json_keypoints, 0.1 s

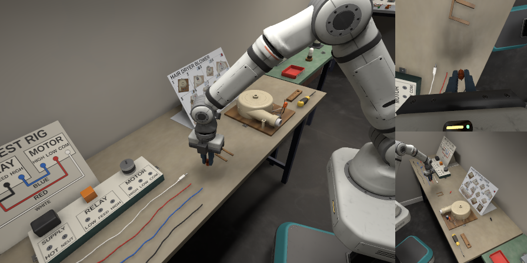R 586 81 113, 0 0 -100, -100 6 0, 14. Base. Camera 395 580 701, 31 -70 -64, -94 -33 -8
{"arm": {"points": [585.5, 80.4, 233.3, 602.6, 80.0, 113.4, 568.8, 81.8, 113.3]}, "base": [0.0, 0.0, 0.000]}

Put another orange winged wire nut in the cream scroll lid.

{"arm": {"points": [564.7, 31.8, 236.0, 574.0, 30.0, 116.0, 553.8, 33.0, 116.1]}}
